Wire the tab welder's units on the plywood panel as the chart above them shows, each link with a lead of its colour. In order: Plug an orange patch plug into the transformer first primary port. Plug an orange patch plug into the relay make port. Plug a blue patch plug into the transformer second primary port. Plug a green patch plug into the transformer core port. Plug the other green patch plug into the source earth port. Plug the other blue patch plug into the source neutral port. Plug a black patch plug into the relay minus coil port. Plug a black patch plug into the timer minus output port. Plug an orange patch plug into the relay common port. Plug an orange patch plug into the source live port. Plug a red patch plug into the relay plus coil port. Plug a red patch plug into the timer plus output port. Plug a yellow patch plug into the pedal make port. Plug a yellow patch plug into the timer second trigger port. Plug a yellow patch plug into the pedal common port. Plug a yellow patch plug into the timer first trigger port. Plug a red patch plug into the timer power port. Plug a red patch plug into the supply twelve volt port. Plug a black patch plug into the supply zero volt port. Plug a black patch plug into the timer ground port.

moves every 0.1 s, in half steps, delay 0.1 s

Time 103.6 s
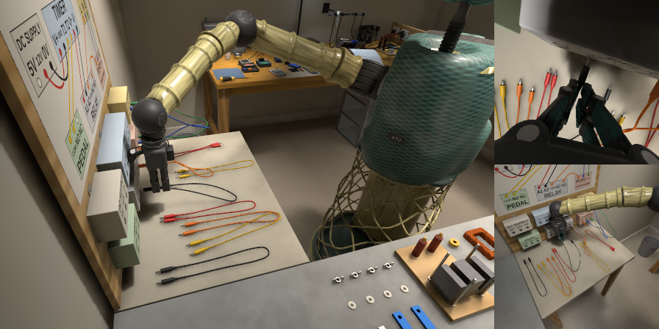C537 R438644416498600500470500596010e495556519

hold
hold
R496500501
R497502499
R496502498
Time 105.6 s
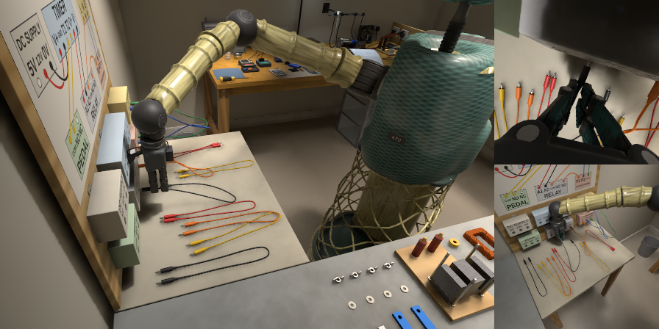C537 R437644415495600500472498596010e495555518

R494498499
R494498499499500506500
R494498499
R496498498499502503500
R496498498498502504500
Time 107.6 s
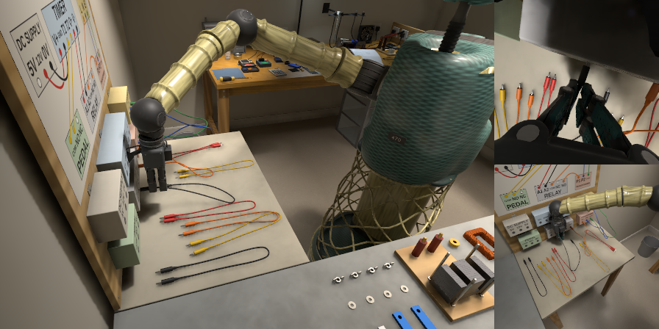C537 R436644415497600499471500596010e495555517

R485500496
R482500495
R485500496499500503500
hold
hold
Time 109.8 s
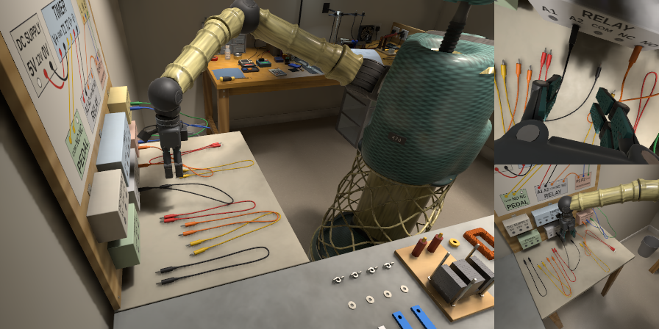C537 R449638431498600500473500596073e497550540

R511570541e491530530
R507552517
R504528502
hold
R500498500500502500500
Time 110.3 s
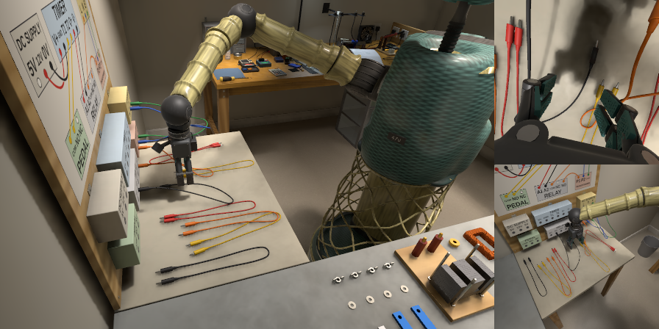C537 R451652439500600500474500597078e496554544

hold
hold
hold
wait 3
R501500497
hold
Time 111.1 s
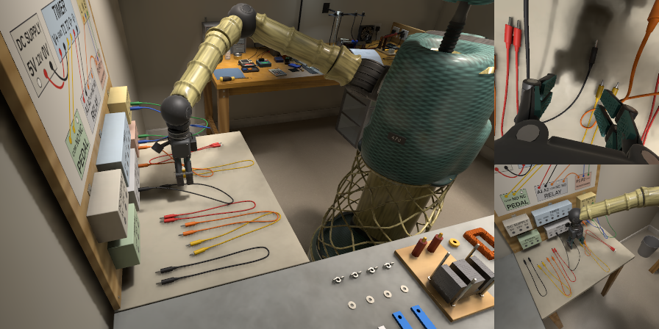C537 R451652439500600500475500597078e496554543

hold
hold
R502486496500500500460
R504478492500500500460
R507482488500500500460
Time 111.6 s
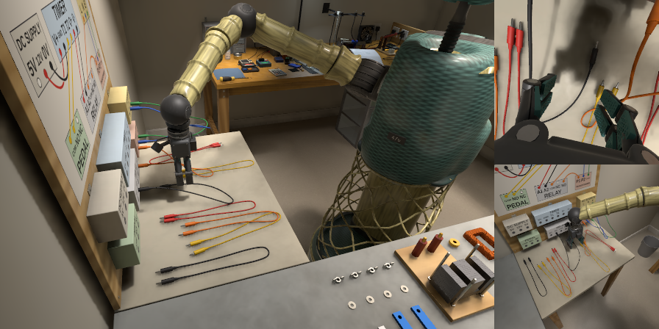C537 R451649438500600500475500597067e496553543

R502494489500498500460
R486506493500496500480
R469512497500494500500
R460516498500492500500e492518484
R460518498500492500500e490524485
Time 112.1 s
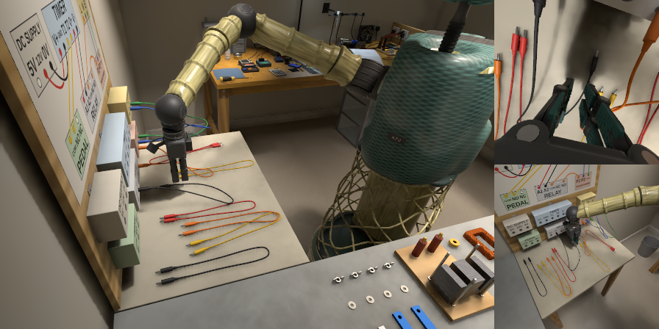C537 R446651436500600500470500596022e495555539

R460520498500494500500e492522484
R462524501501494502500e492520484
R474526508
R487530516
R495528513
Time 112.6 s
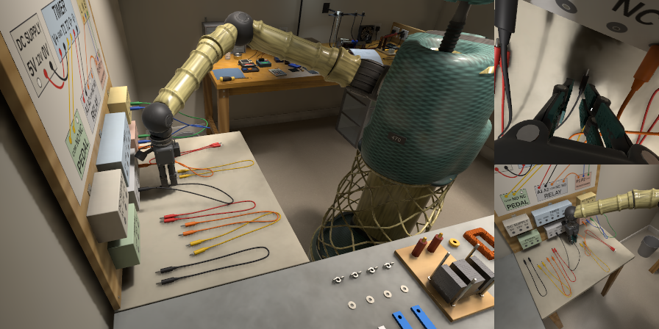C537 R437658438500600501467499594022e493560537

R500526507
R501522502
R501516502
hold
hold
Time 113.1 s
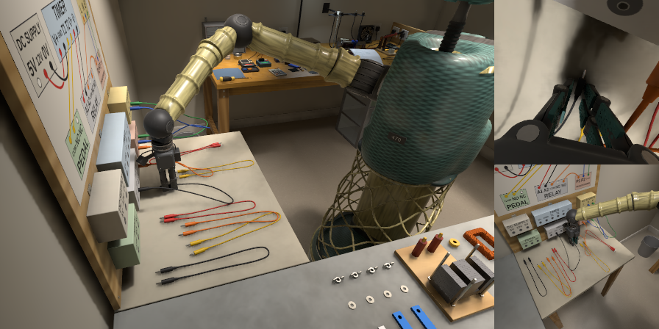C537 R437663439500600500467500594022e493562537

hold
R500504500500500500478
hold
hold
hold
hold
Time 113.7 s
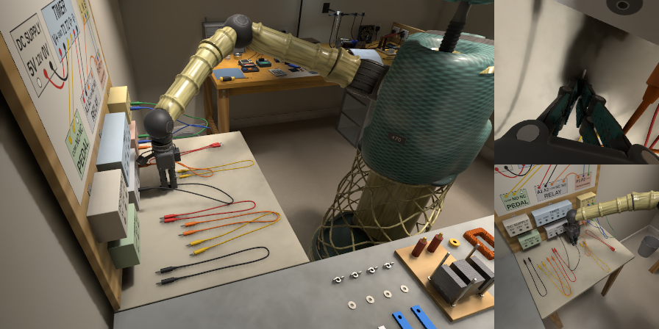C537 R437663439500600500467500594010e493562537

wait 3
R503478501
R507450503e507482514
R515416504500502500500e512470525
R526398509e517460532
R544394516502502499500e522454543
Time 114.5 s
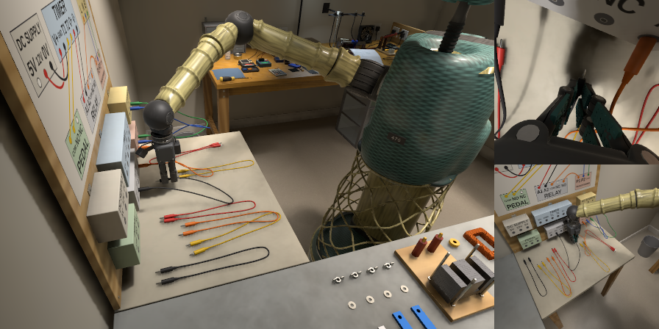C537 R439650440499600500467500595010e495556542

R556396522502502499500e524458554
R555392523502502499500e526458550
R547388519501502497500e527458540
R536384514501504497500e526458531
R522384511e522462519
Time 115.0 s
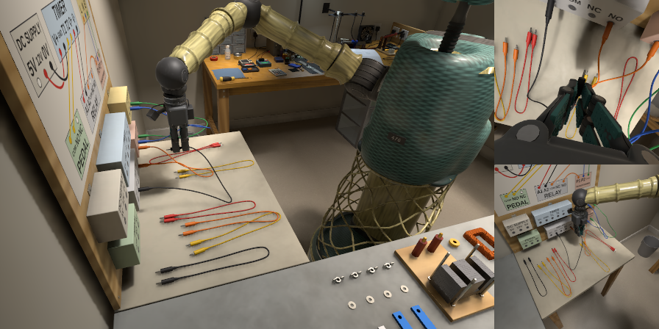C537 R451621445500600499469500595010e502544555

R483406504502502499500e512472492
R443438495e499486467
R418490486502502499500e488502450
R414530483e482516445
R431534484e484518451
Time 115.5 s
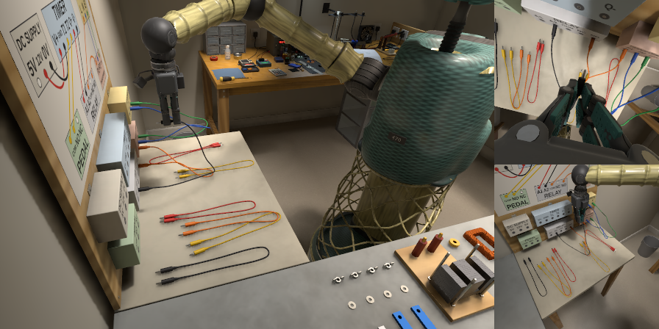C537 R440606445501600500471500596010e502542546

R451522485e488516465
R476508490
hold
hold
hold
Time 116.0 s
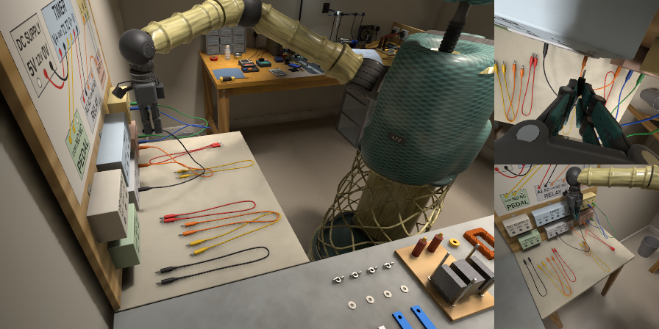C537 R431610443500600500471500596010e500544541

hold
hold
hold
hold
R492498496
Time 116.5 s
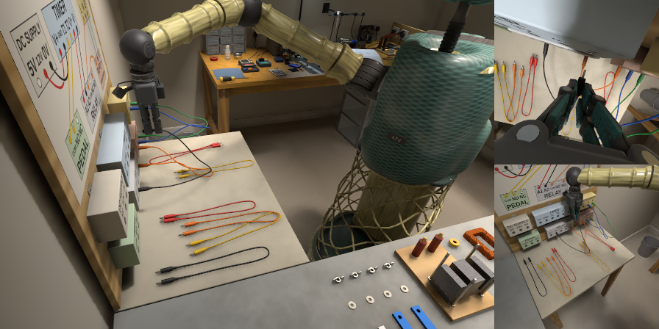C537 R431610443500600500471500596010e500544541

R484498494
R480498492
R480498492
R484498494
R488498496
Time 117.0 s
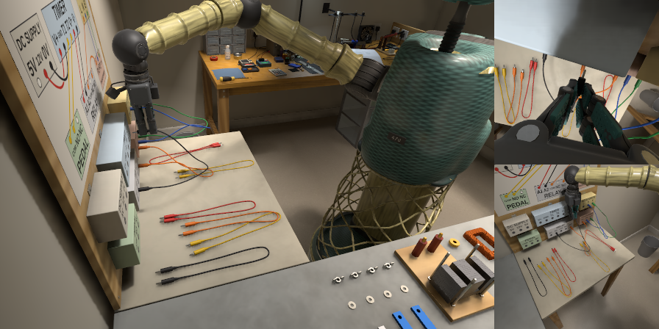C537 R426610441501600500471500596010e499545536

R491500497
R491500497
hold
R496502498
hold
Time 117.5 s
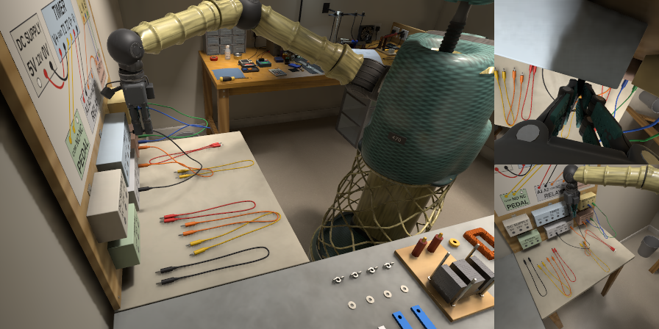C537 R424610441500600500471500596010e499545535

hold
R493502497
R488502496
R487502495
R487502495
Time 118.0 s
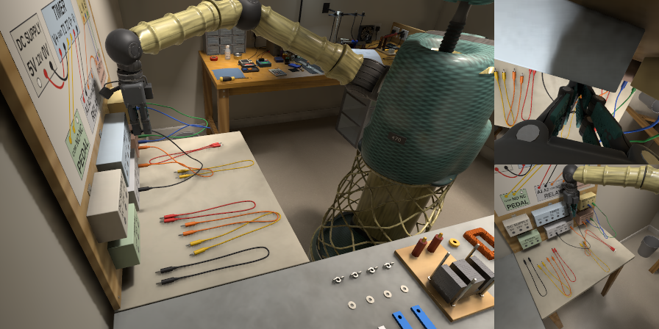C537 R423609440501600500471500596010e499546533

R485502496
R485502496499500503500
R491502497
hold
hold
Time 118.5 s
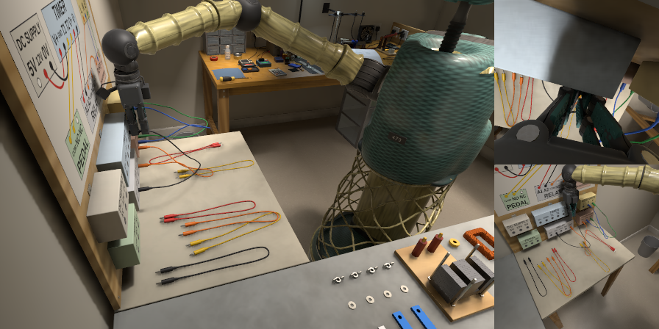C537 R422609440501600501471500596010e498546532

R496502498
R499502498499500503514
R500502500
hold
hold
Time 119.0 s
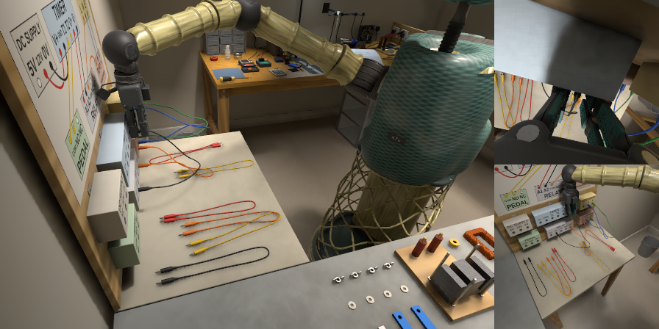C537 R421610440500600500471499596024e499546532

hold
hold
hold
R513476498e503496508
R532456498
R567460491
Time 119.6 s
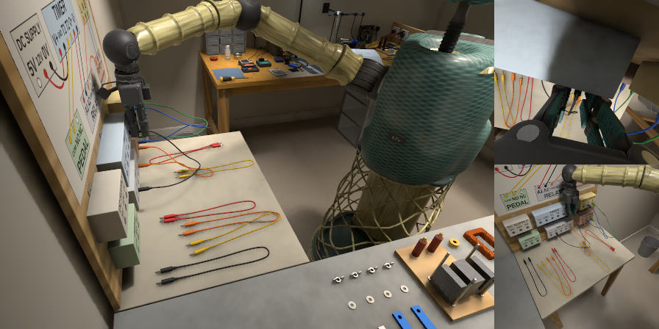C537 R423607440500600500471500596024e500544534

R598476484500498500500
R615492478e514478539
R620506470501496497500e511484527
R610528455501494497500e507488503
R598546441e500494478
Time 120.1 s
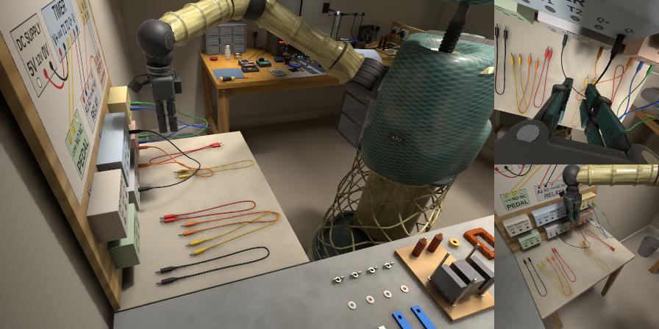C537 R451604434499600500469500595024e503537541

R582562428499496498500e495502457
R567574424499494498540e493508440
R554582420501494497540e489516427
R545584416499494498540e488520419
R539588415500496500537e489526416
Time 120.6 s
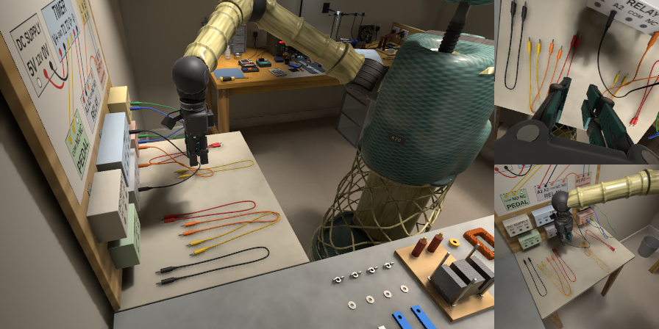C537 R470623414500600501464499593053e501540525

R539590418500496500500e491532415
R535590423497496499500e492534421
R528586435497496499500e495534431
R518572459498496501500e494532451
R508556480
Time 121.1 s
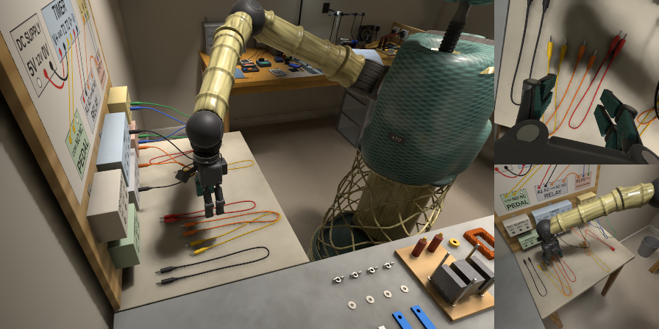C537 R478646395500600501461499592078e500548505

R503530493
R502510499
hold
hold
hold
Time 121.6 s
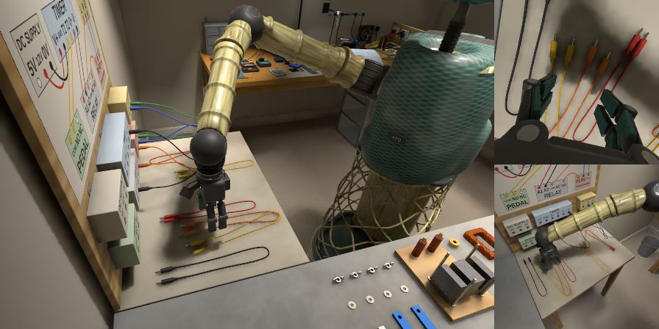C537 R479652393499600500460500592078e499550503

hold
hold
R479504495500504500460
R459512489500508500460
R456528489500510500460
R464540490500510500470
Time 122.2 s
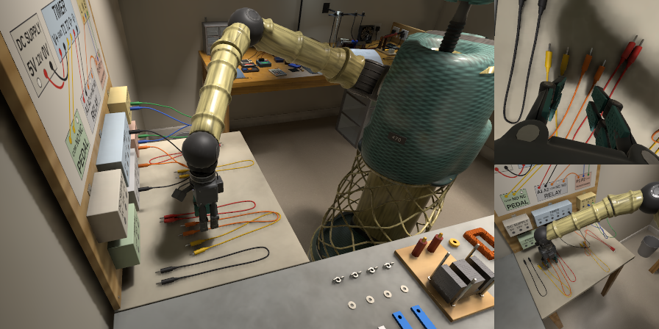C537 R472655391500600500465500594031e499553500

R482538495e492530488
R496532498
R500524500
R502516499
R502506499
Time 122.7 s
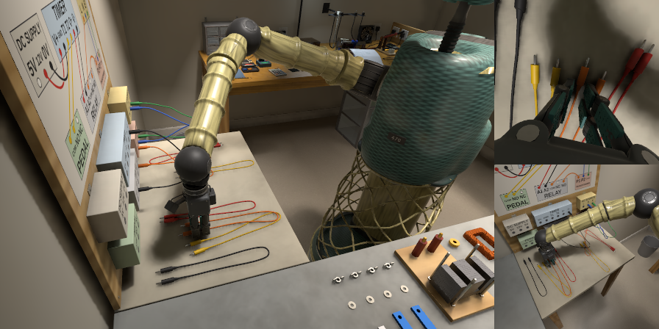C537 R470663391500600500467500595019e497558498

hold
hold
hold
R502504499500500500490
R502504499500500500490
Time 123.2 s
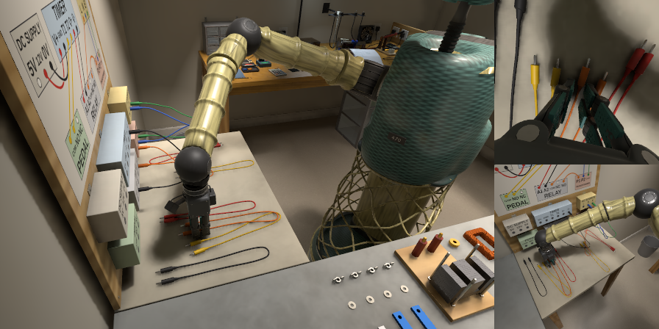C537 R470663391500600500467500595014e497558498

R500504500500500500486
hold
hold
hold
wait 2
R504476502
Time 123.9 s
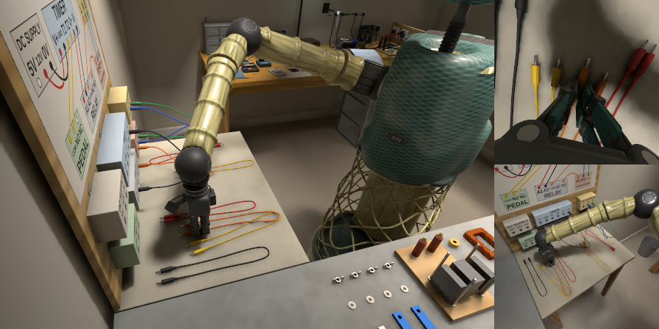C537 R470663391500600500467500595010e497558498

R503444508501502502500
R492416527e505460540
R479410551498502501500e500464565
R459428579498502501500e497472584
R442448600500504500500e495484593
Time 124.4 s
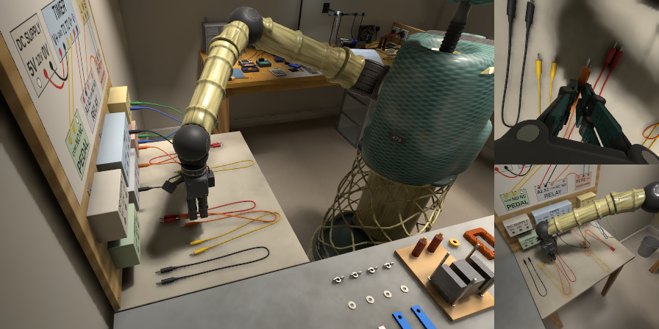C537 R467646399499600499469500595010e498548512

R436462606e493494594
R434474605503502501500e495502588
R432496592501502502500e494512569
R433518572501502502500e493522546
R443530536
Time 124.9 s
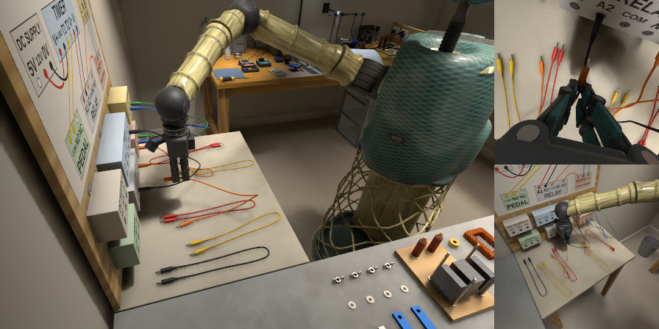C537 R449639425498600499471501596010e497550533

R457528505
R479514490
R496502493
hold
hold
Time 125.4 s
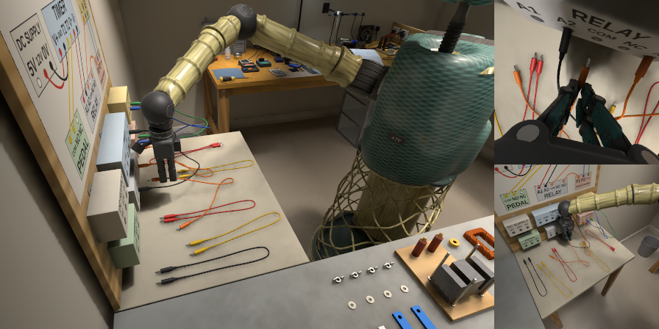C537 R441644427498600500471500596010e496553531

hold
hold
hold
hold
hold
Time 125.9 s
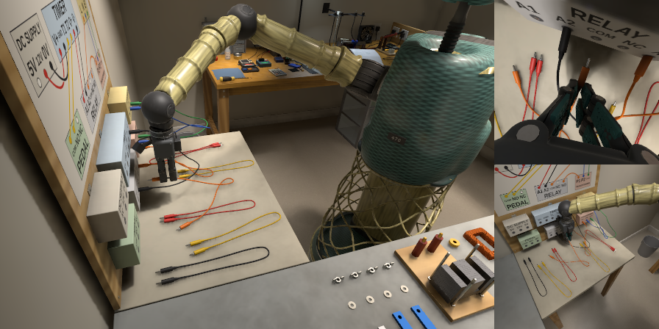C537 R441644428498600499471500596010e496553531

hold
R491498497
R478498493
R476498492
R478498493
R484496494
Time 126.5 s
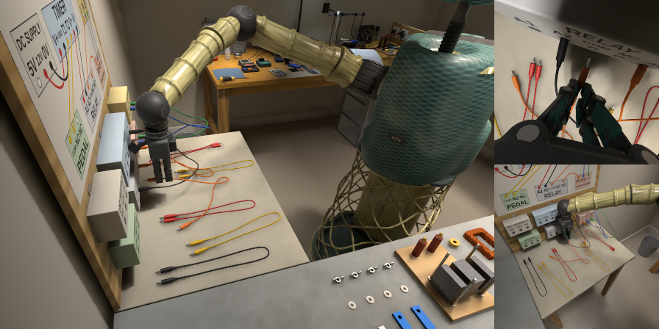C537 R437644426498600500471500596010e495554527

R488498493
R489500495
R491500497
hold
hold
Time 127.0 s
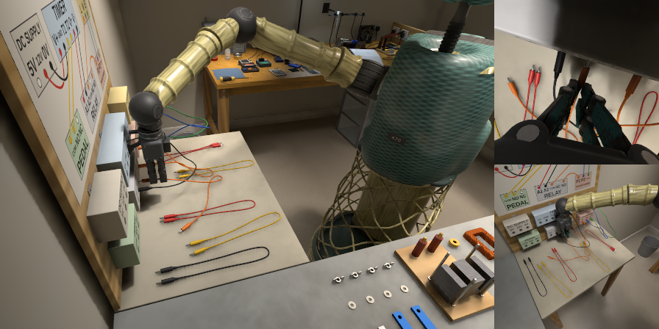C537 R434644425498600500471500596010e495555525

R497500499
hold
hold
R493500497499500503500e497506502
R488500496
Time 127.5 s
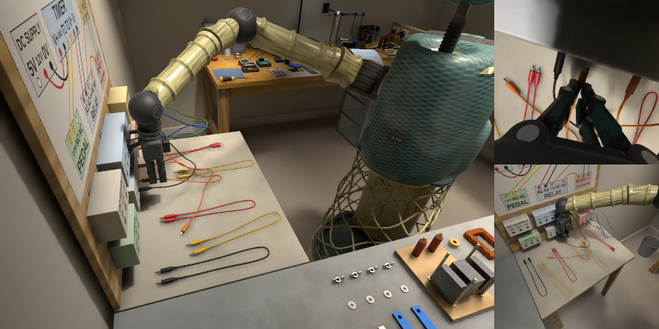C537 R433644425498600500471500596010e495555525

R485500496498500504500
R485500496
R484500494
R482500495
R487500495
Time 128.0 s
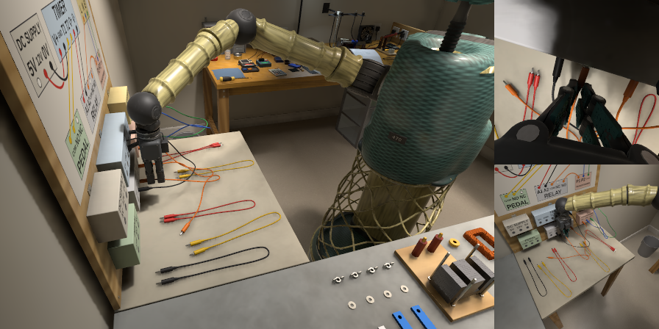C537 R431644425497600499471500596010e494556524

hold
hold
R494500499
R497500499499500503515
R499500498
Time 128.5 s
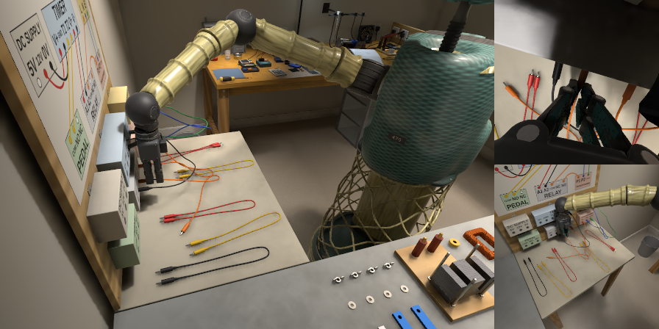C537 R431644425497600499471500596010e494556524

hold
hold
R503498501
hold
hold
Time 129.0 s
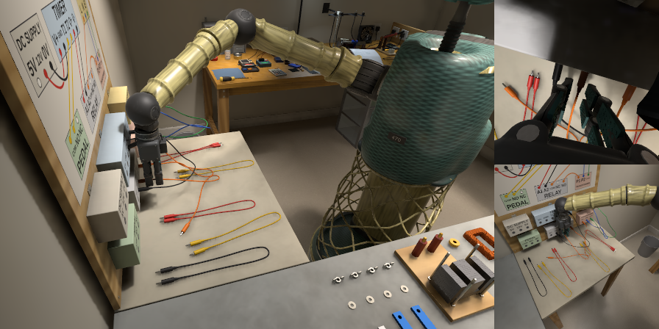C537 R431644424496600499471500596025e494555524

hold
hold
R506474501
R513450501500498500500
R541438496500488500500e510472522
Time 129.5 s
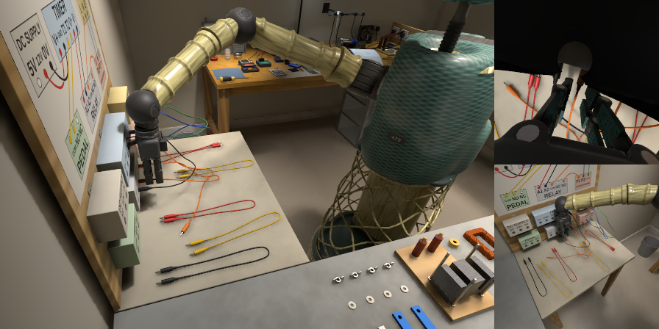C537 R432639425496600499471500596025e495553525

R571446491502474499540e510476529
R592472476502456499540
R604502461501442497540
R604522444502436496534e500502478
R594534436503434498500e495514460
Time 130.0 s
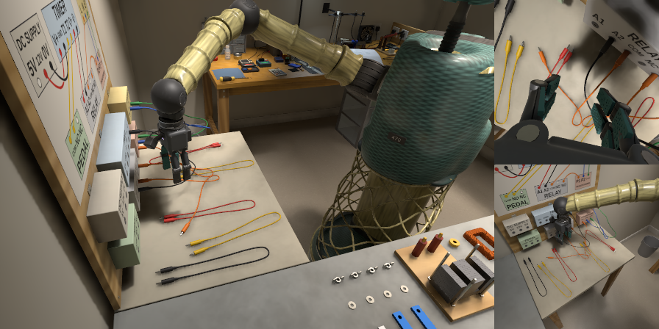C537 R456634417498600498434500575077e497548528

R571558447503438498500e490526456
R546574464502444496500e488534467
R522572483501456497500e487536477
R508554494502468499500e490530492
R503528501500484500500e493518497
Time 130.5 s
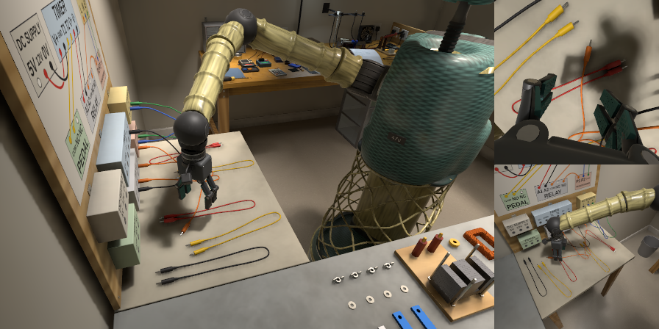C537 R467651408500600501407500536077e494556519

hold
hold
R502500499500500500500
hold
hold
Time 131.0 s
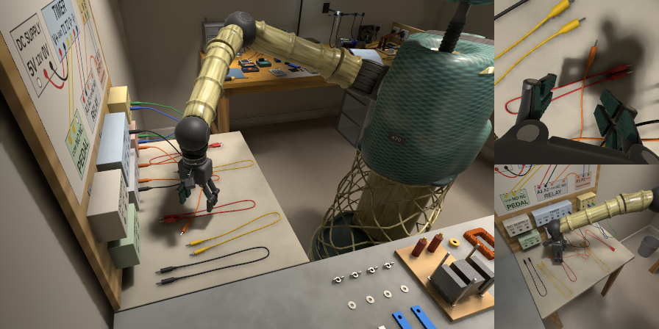C537 R467652408500600500406500534077e494557519

hold
R490498482500500500460
R480500460500500500460
R470502438500500500460
R466506431500500500464e503524426
R473524446
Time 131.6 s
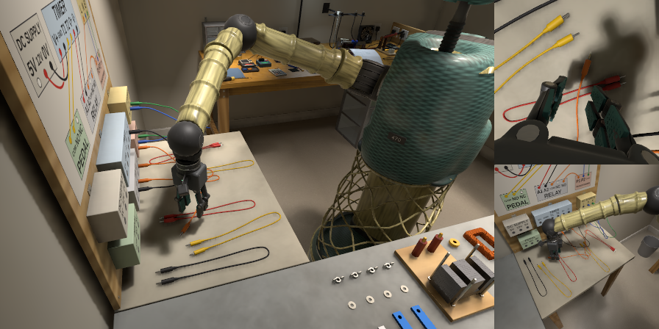C537 R462652398500600500406500534033e495560507

R483544468
R494544487
R499534496
R502520499
R502510503
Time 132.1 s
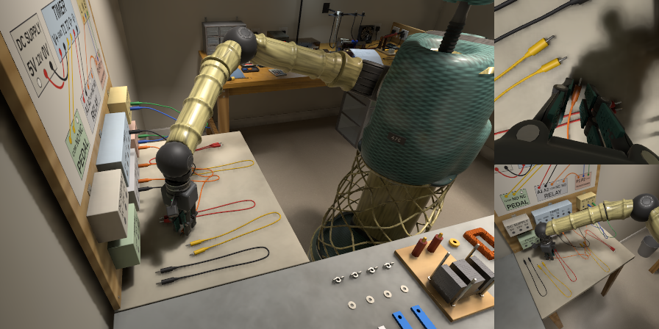C537 R459662392500600500406500534024e494565500

R506504515
R510500525e494498531
R506502520
R503504505
hold
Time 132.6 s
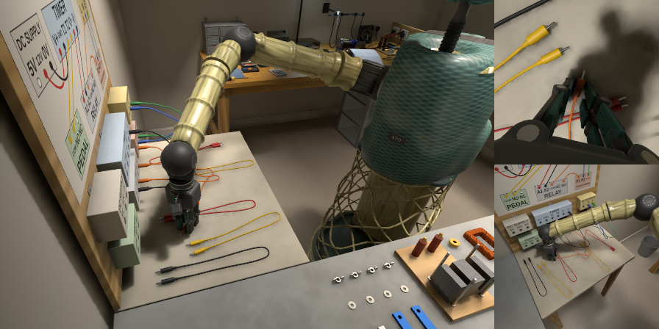C537 R460663396500600500406500534024e494565504

hold
hold
hold
hold
R500504500500500500477
